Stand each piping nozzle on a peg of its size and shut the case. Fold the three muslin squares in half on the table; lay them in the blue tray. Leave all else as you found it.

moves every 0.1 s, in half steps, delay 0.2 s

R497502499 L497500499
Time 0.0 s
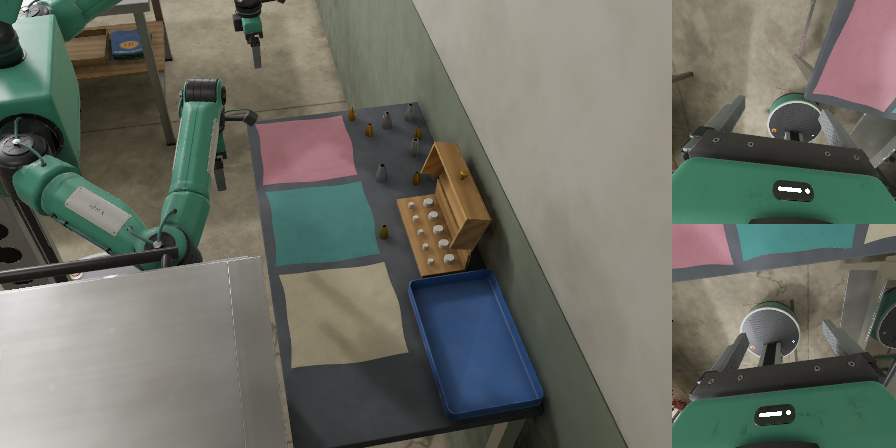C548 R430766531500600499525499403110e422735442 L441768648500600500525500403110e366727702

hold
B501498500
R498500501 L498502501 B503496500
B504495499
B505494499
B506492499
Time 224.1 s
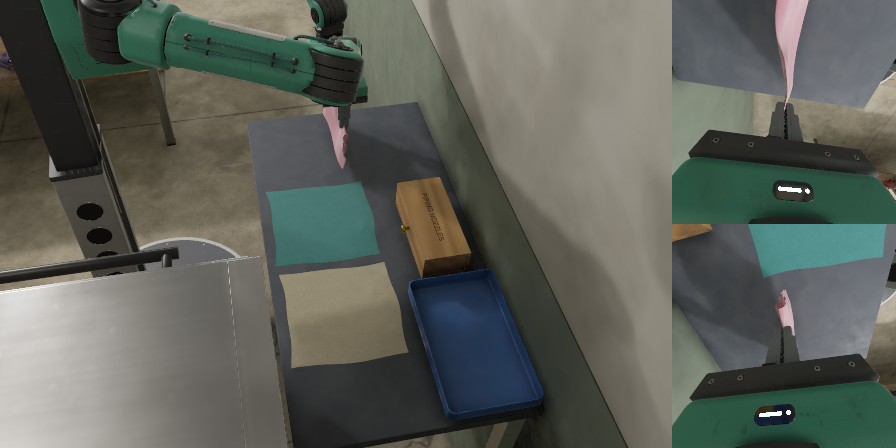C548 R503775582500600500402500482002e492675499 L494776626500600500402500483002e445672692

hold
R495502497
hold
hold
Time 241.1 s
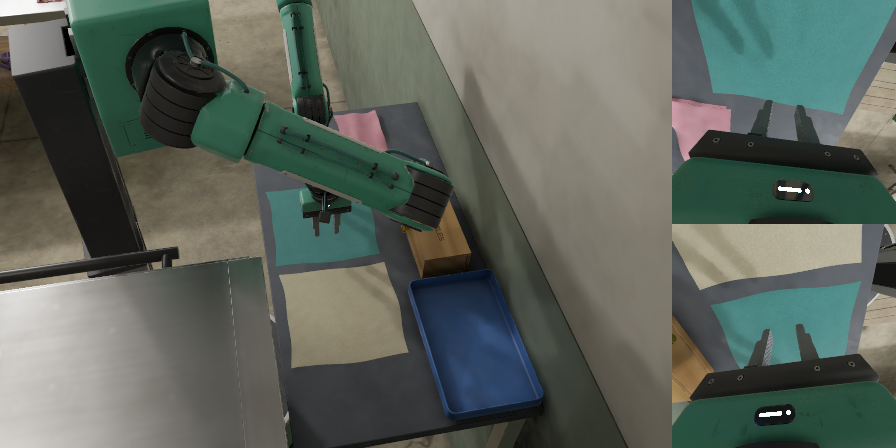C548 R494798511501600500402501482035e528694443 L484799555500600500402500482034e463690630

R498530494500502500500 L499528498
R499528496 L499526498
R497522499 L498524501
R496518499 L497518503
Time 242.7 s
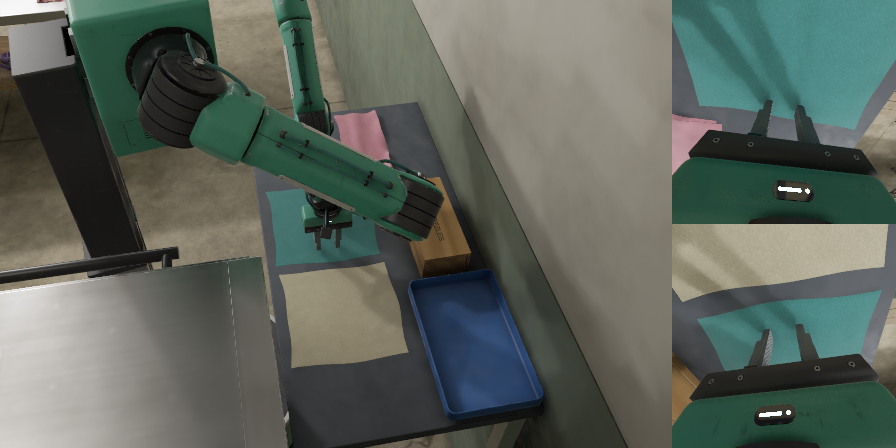C548 R494807510500600500402500482035e526699443 L484808555500600500402500482034e463695626

R498502501
R498506501 L496504501
R496508501 L496506501
R496506501 L496508501
R496506501 L496508501
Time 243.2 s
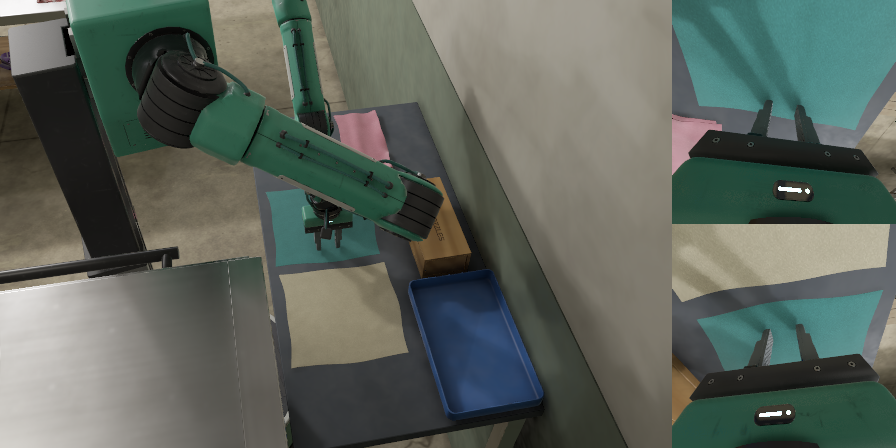C548 R495809510501600500402501483035e526700443 L484809555500600500402500482034e463696626

R496506501 L496506501
R496508501 L496508501
R496508501
R496510501500500500497
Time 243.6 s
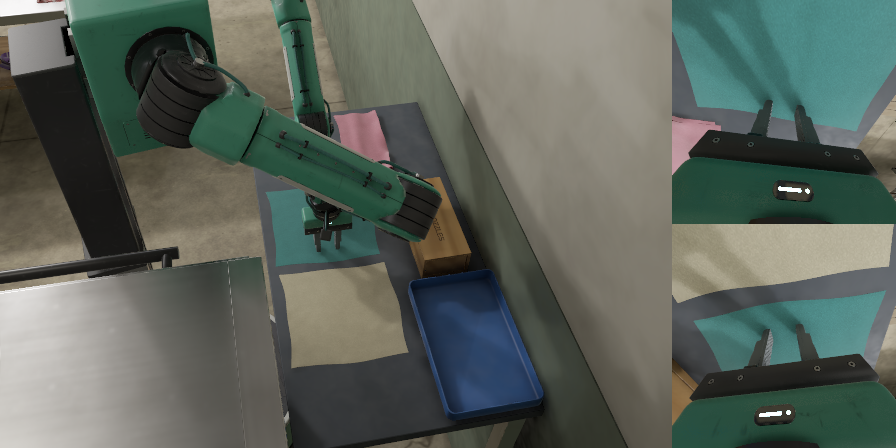C548 R494809510500600500402500482035e525700444 L484809555500600500402500482034e463696626

R496508501 L496506501
R498508501
R498506501
hold
hold
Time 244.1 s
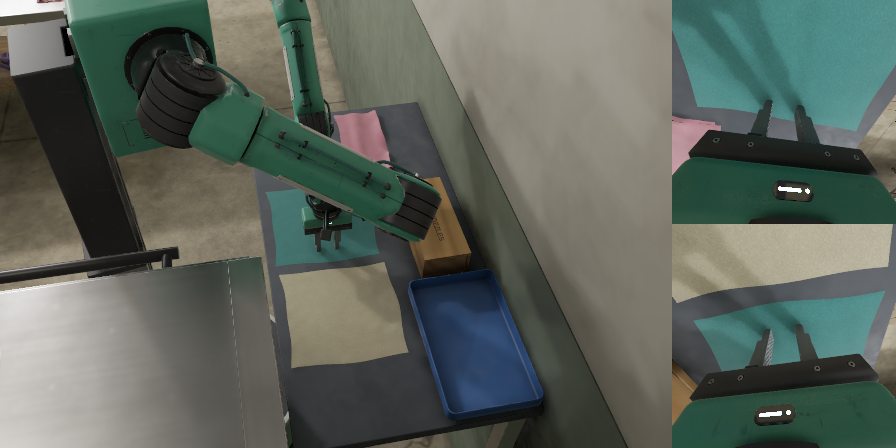C548 R494809510500600500402500482033e525700444 L484809555500600500402500482034e463696626

R498506501500500500493 L496508501500500500492
hold
L496506501
hold
R498506501500500500490 L496506501500500500490
L496506501500500500490
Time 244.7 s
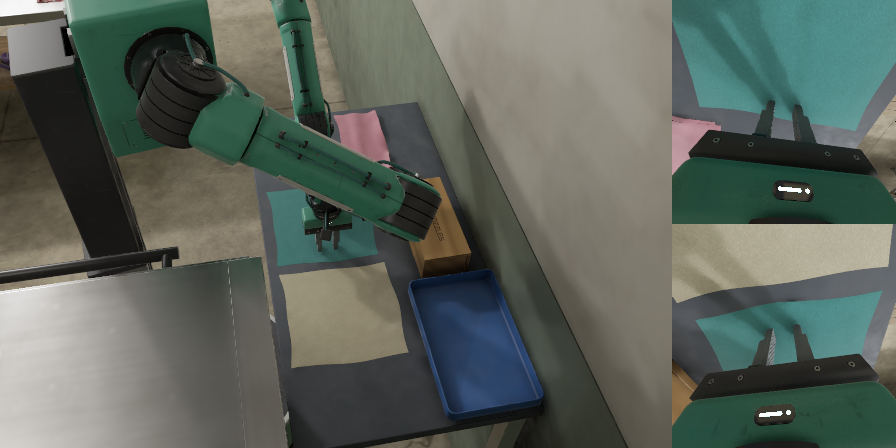C548 R494809510500600500402500482027e525700444 L484809555500600500402500482027e463696626

hold
hold
R498500501 L498500501
hold
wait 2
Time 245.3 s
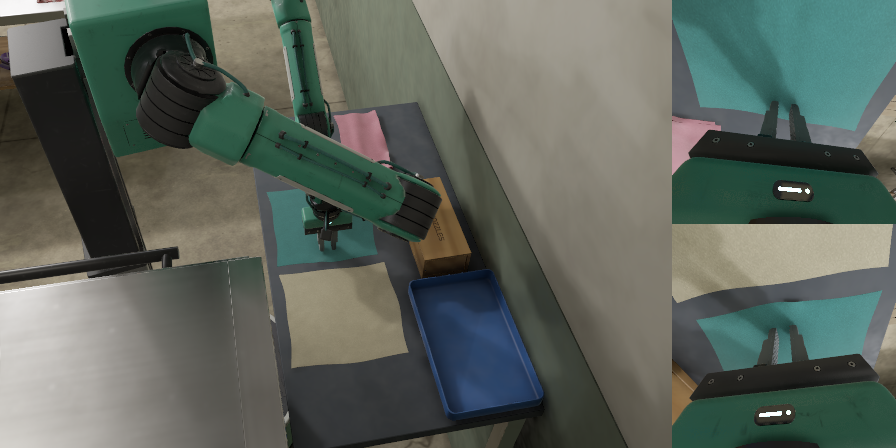C548 R494809510500600500402500482017e525700444 L485809555499600500402499482017e463696626

hold
R496494501 L496494501
R496490499500500500539 L496490501500500500539
R496492499 L496492501
hold
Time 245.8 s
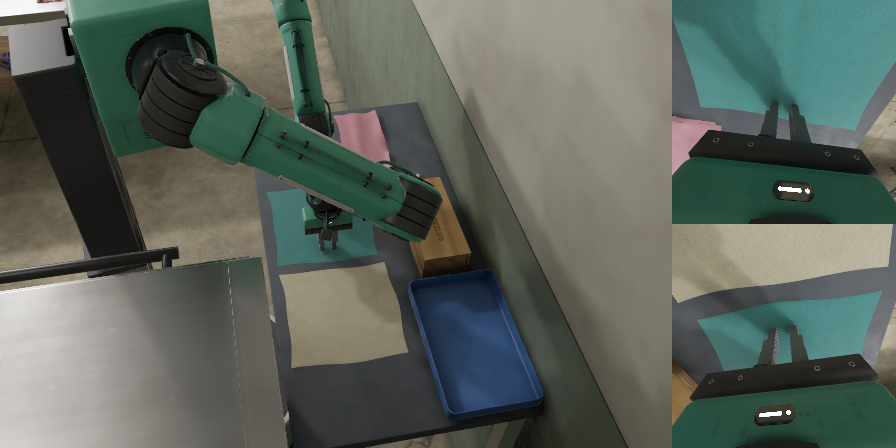C548 R494808510500600500402500482027e526699443 L485808555499600500402499482029e463695626

hold
L496502501
hold
hold
hold
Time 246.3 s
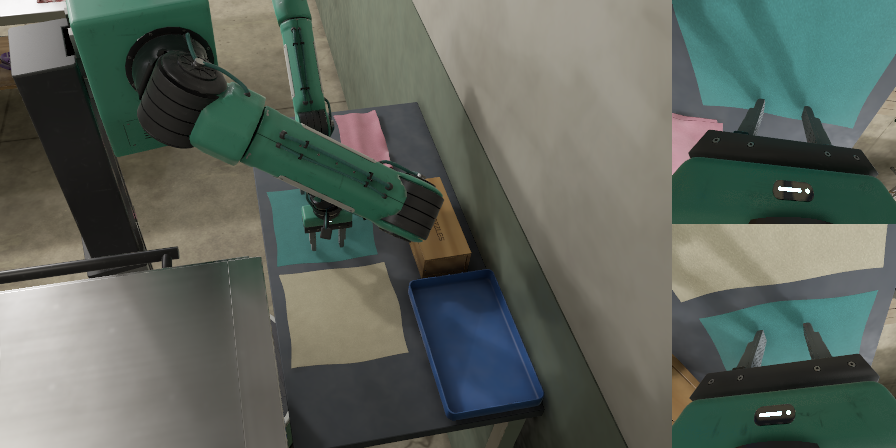C548 R494808509500600500402500482056e526699443 L484808555499600500402499482056e463695626

R496504501 L496504501
R496510501 L496510501
R496512501 L496512501
R498508501 L496510501
R498506501 L498506501
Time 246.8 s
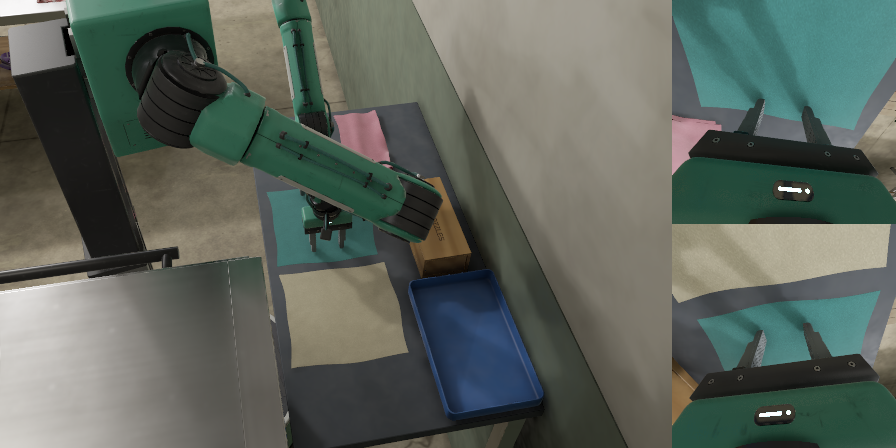C548 R494809510500600500402500482056e525700443 L484809555499600500402499482056e463696626

R498508501 L498508501
hold
hold
hold
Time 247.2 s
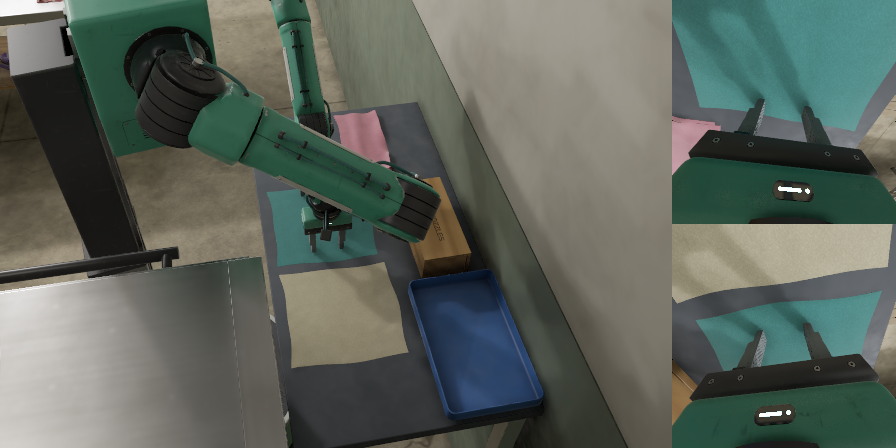C548 R494809510500600500402500482056e525700443 L484809555499600500402499482056e463696626

R498506501 L496506501
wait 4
R498506501500500500490 L498506501500500500490
L498506501500500500490
hold
hold
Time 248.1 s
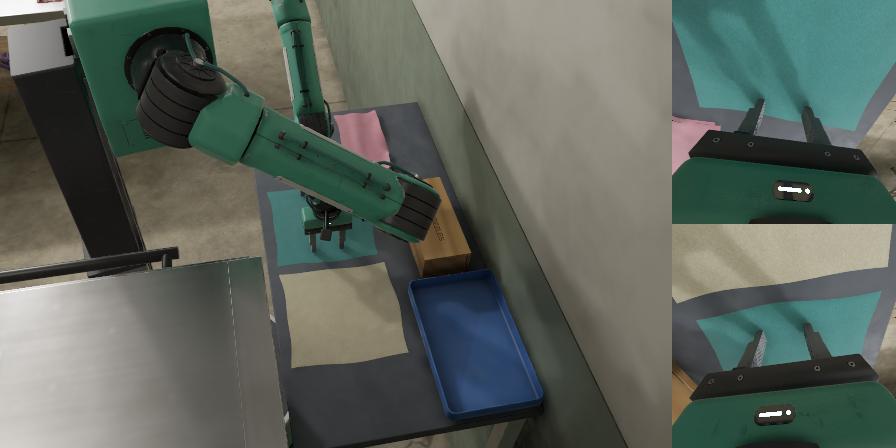C548 R494809510500600500402500482047e525700443 L484809555499600500402499482046e463696626

R497508499500500500490 L496508501500500500490
L496506501500500500490
R497506499
hold
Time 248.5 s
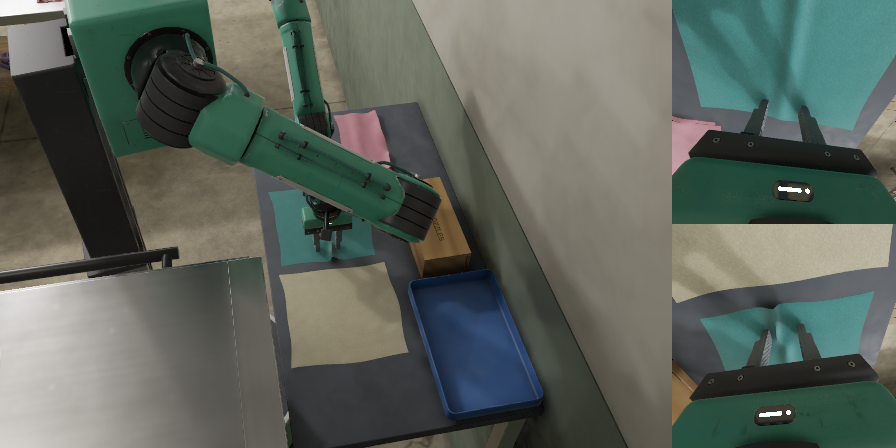C548 R494809510500600500402500482038e525700443 L484809554499600500402500482037e463697626

R497508499500500500490 L497508503500500500491
hold
R497506499 L495506504
hold
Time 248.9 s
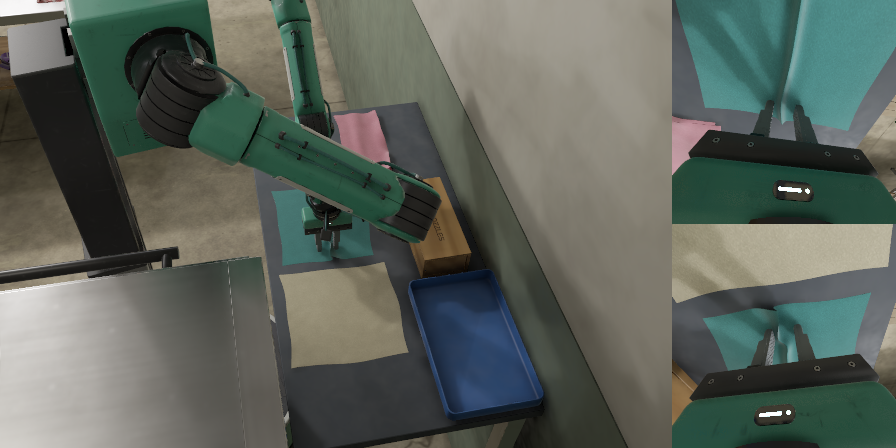C548 R494809510500600500402500482029e525700443 L484809554500600500402500482029e463697626

R497508499500500500490 L497506503500500500490
hold
hold
R497506499 L496508501
R498500501 L498500501
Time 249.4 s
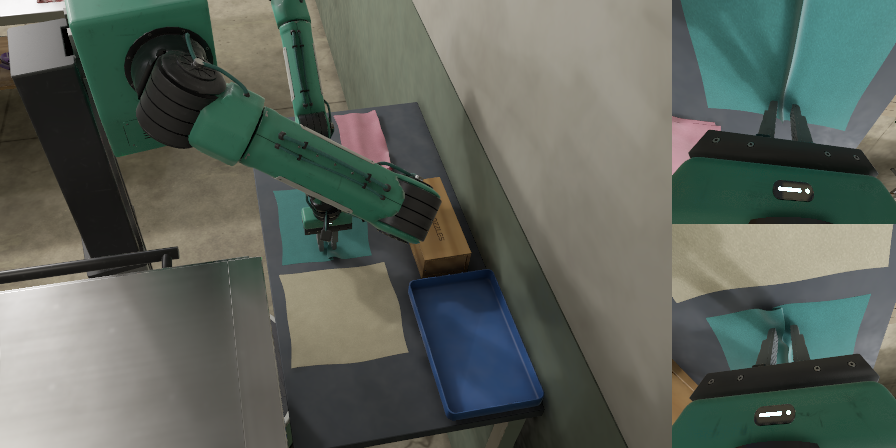C548 R494809510500600500402500482019e525700443 L484809554500600500402499482020e462697626

hold
hold
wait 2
R496500501500500500491 L496502501500500500490
R496502501500500500491 L496502501500500500490
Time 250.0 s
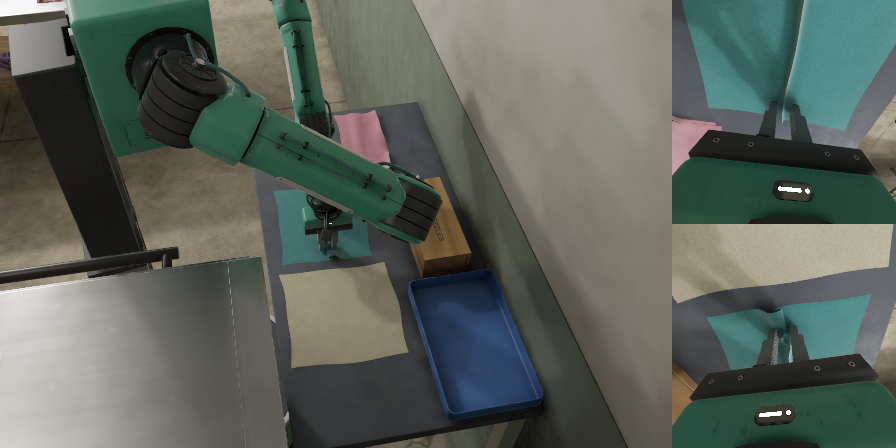C548 R494809510500600500402500482019e525700443 L485809554499600500402499482019e462697626

R496504501500500500494 L496502501500500500490
R496504501500500500495 L496504501
hold
L496504501500500500494
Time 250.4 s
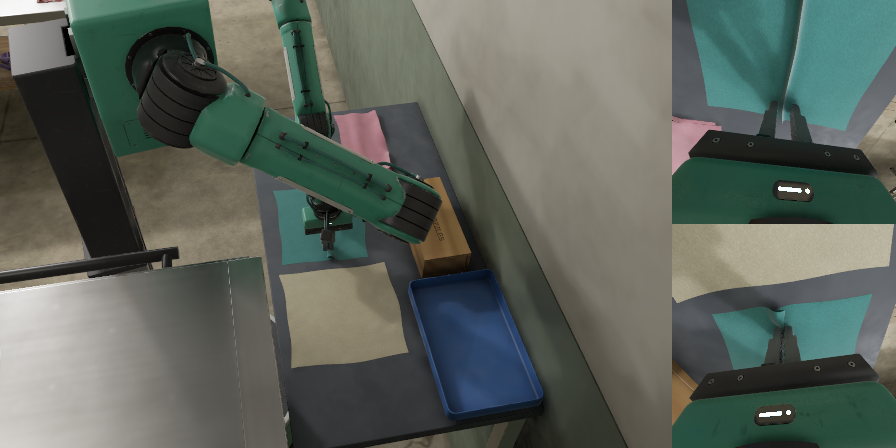C548 R494809510500600501402500482004e525700443 L485809554499600500402499482009e462697626

hold
R496504499500500500490
hold
R496504499
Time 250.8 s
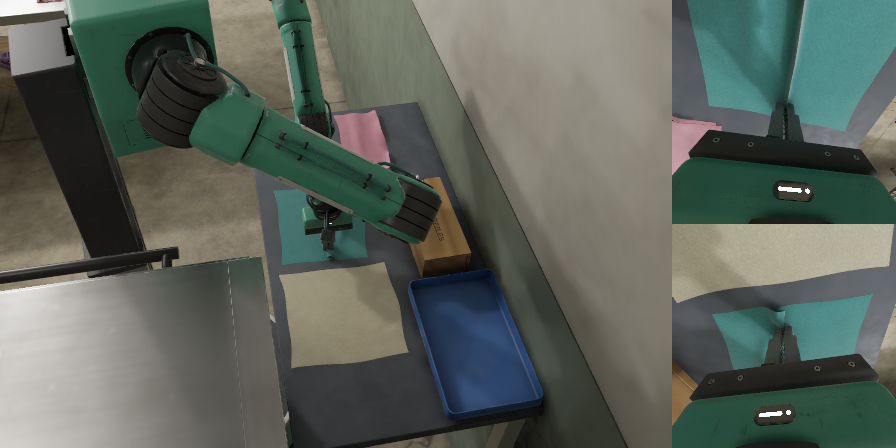C548 R494809510500600501402500482003e525700443 L485809554499600500402499482003e462697626

hold
hold
hold
R496502499
hold
hold
R496504499 L496502501
hold
L496504501500500500495
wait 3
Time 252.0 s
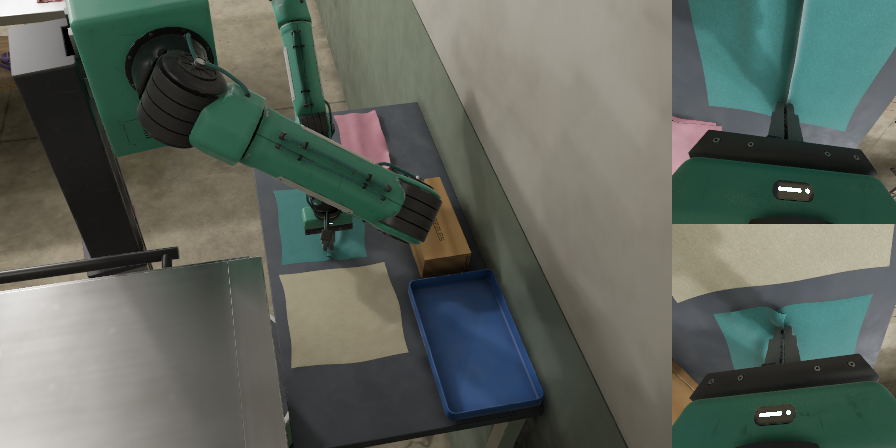C548 R494809510500600501402500482003e525700443 L485809554499600500402499482002e462697626

hold
R496502499
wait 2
R496500501 L494498502
R496494501 L494494502
R496484501497500499500 L496486501499500498500
R496476499 L496476501
R494468502 L494468502
